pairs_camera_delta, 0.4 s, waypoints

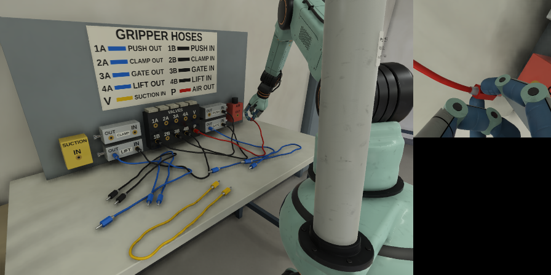R 237 -101 1146, -21 68 70, -42 -71 56, 19, tips 0 28 102, 12 0 142, -12 0 142. Base. Camera 413, -1 -93 -37

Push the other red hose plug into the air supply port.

position x=-41 y=+3 z=+5 rotation rx=+0.0 ry=-10.9 rz=-4.1 grip=-15 thumb thumb_x=+0 thumb_y=+0 thumb_z=+0 index index_x=-17 index_y=-1 index_z=-10 middle middle_x=+18 middle_y=-2 middle_z=-10 | base forward=+0 left=+0 turn_left=+0.0
